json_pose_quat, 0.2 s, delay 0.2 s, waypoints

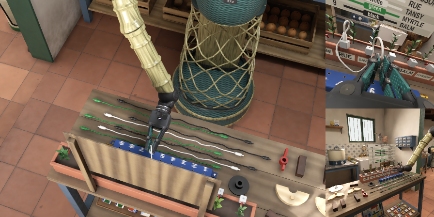R 908 -229 917, 95 -14 -28, -15 -99 0, 11. Base. Camera 1556 -58 2308, -51 -10 -85, -18 98 0
{"arm": {"position": [0.908, -0.229, 0.917], "rotation": [0.044, 0.798, -0.062, 0.597], "gripper": 0.011}, "base": [0.000, 0.000, 0.000]}

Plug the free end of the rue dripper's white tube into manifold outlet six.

{"arm": {"position": [0.906, -0.226, 0.894], "rotation": [0.043, 0.799, -0.060, 0.597], "gripper": 0.000}, "base": [0.000, 0.000, 0.001]}
